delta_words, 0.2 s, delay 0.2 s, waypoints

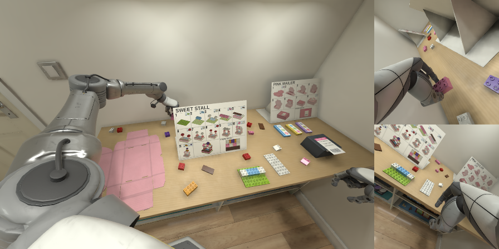R 576 496 191, 1 100 0, -15 0 99, 22, tips 14 24 134, 16 77 136, 7 47 80, -10 43 71. L -98 549 726, -1 98 20, -100 0 -5, 14, tips 15 -30 134, 19 -71 135, 7 -48 68, -11 -46 61. Base. Head 29 41. Camera 641, 0 66 75, 100 0 0

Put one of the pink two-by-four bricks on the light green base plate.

R down 1 tipaway 0 open 1t500500500i500500499m500500499r500500500 L right 7 up 103 near 10 tipaway 0 close 13t504472491i502527489m500500499r500501501 B500499500 E500500
